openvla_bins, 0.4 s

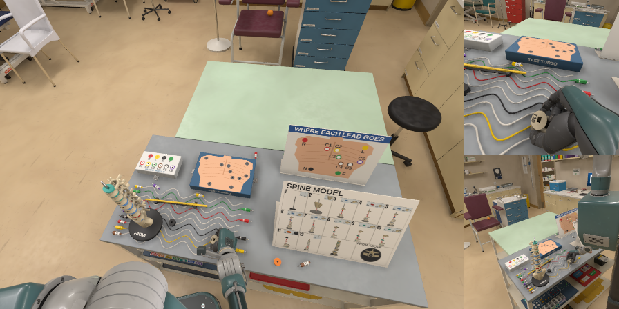R -69 343 931, -43 38 82, 33 -78 54, 18, tips 16 24 124, 15 70 125, 6 43 73, -10 40 65, -21 39 59. Base. Camera 969, -5 -58 -82

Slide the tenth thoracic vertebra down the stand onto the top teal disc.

127 120 117 128 128 128 8 128 124 129 128 133 129 128 128 126 128 128 126 128 128 126 128 128 128
